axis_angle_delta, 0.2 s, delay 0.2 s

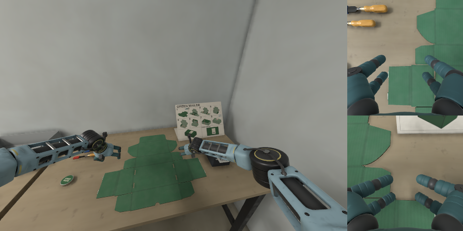R 711 -232 43, 62 0 -78, 0 -100 0, 35, tips 19 -26 112, 19 25 112, -19 25 112, -19 -25 112. L 680 236 130, 46 0 -89, 0 -100 1, 70, tips 19 43 129, 19 -43 129, -19 -43 129, -19 43 129. Base. Head -11 28. Camera 145 -18 638, 87 -18 -47, -20 -98 0

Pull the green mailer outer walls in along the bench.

right position: 0.0 0.0 0.0; gripper: 4.0; thumb: 0.0 -0.2 0.1; index: 0.0 0.3 0.0; middle: 0.0 0.3 0.0; ring: 0.0 -0.3 0.0
left position: 2.5 1.3 -7.6; rotation: 0.06 -1.00 0.01 4.4; gripper: 7.0; thumb: 0.0 0.0 -0.1; index: 0.0 0.0 0.0; middle: 0.0 0.0 0.0; ring: 0.0 0.0 0.0
base: 0.0 0.0 0.0
